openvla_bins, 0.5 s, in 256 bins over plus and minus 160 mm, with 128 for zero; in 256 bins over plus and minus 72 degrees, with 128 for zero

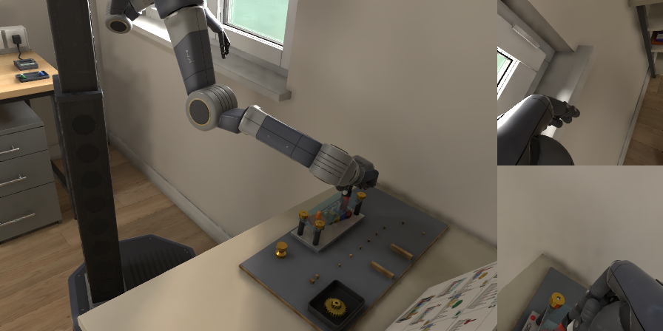R 251 57 1024, 10 64 76, 70 -59 41, 0, tips 21 45 80, 17 48 125, 6 43 74, -10 40 66, -23 39 60. L -141 -390 1405, -25 83 50, -97 -17 -19, 96, tips 15 12 123, 21 -106 124, 4 -106 125, -13 -107 122, -28 -104 102. Base. Camera 671, 8 -85 -53

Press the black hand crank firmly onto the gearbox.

126 133 131 128 128 128 0 128 128 128 127 128 128 128 128 128 128 128 128 128 128 128 127 128 128 128 128 128 255 128 128 128 128 128 128 128 128 128 128 128 128 128 128 128 128 128 128
